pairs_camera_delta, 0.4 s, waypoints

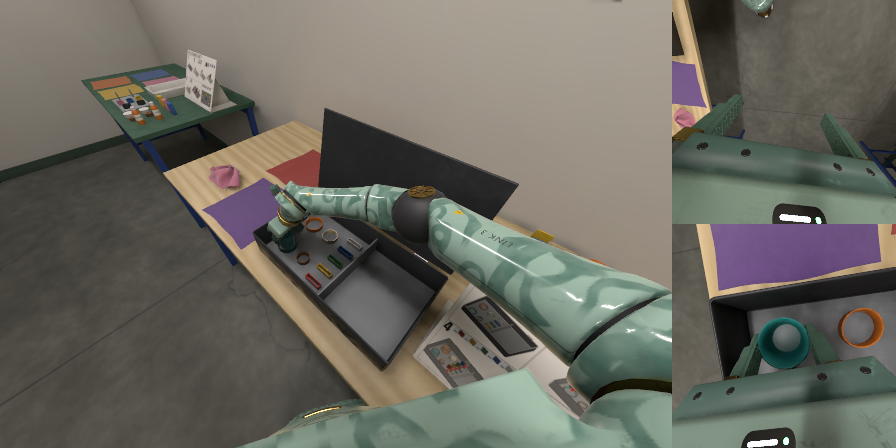R -162 30 704, -32 41 85, 63 -58 51, 58. L -612 10 44, 0 67 74, -77 48 -43, 110. Base. Head -12 48. Camera 609, 0 -67 -74

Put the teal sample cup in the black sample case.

R: position x=+0 y=+6 z=+7 rotation rx=+0.0 ry=+0.0 rz=+0.0 grip=-6 | L: position x=+0 y=+0 z=+0 rotation rx=+0.1 ry=+0.0 rz=+0.0 | base forward=+0 left=+0 turn_left=+0.1
